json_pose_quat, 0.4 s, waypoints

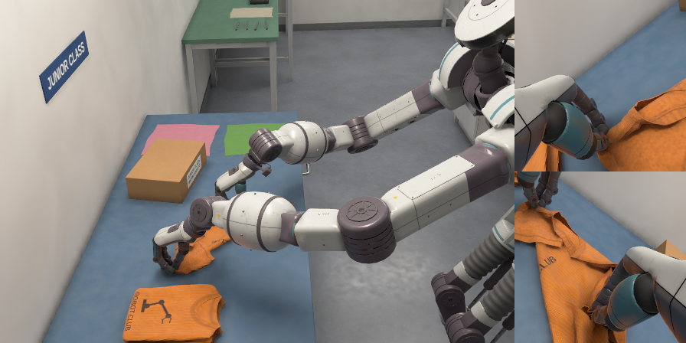R 833 -107 844, 0 0 -100, 100 5 0, 0, tips 20 49 154, 27 64 155, 6 63 153. L 993 147 832, 8 -1 -100, -99 15 -8, 0, tips 23 -52 153, 31 -70 154, 6 -61 154. Base. Camera 687 1425 1892, 3 -86 -51, -100 -2 -4
{"right": {"position": [0.833, -0.107, 0.844], "rotation": [0.001, -0.690, -0.724, -0.002], "gripper": 0.000, "thumb": [0.020, 0.049, 0.154], "index": [0.027, 0.064, 0.155], "middle": [0.006, 0.063, 0.153]}, "left": {"position": [0.993, 0.147, 0.832], "rotation": [0.027, -0.653, 0.756, -0.031], "gripper": 0.000, "thumb": [0.023, -0.052, 0.153], "index": [0.031, -0.070, 0.154], "middle": [0.006, -0.061, 0.154]}, "base": [0.000, 0.000, 0.000]}

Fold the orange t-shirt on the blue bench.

{"right": {"position": [0.825, -0.096, 0.874], "rotation": [0.002, -0.689, -0.724, -0.001], "thumb": [0.024, 0.078, 0.142], "index": [0.029, 0.043, 0.146], "middle": [0.007, 0.058, 0.150]}, "left": {"position": [0.993, 0.147, 0.831], "thumb": [0.024, -0.077, 0.142], "index": [0.029, -0.055, 0.148], "middle": [0.007, -0.053, 0.150]}}
